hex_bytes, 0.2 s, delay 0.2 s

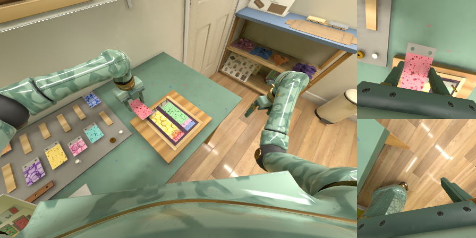R 415 517 342, 0 100 0, 99 0 11, 110. L -197 441 343, -1 100 0, 70 1 72, 57. Base. Camera 533, 0 86 51, 100 0 0

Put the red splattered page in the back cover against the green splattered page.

80080080080080080000067B9DE80E80080080092C800800800
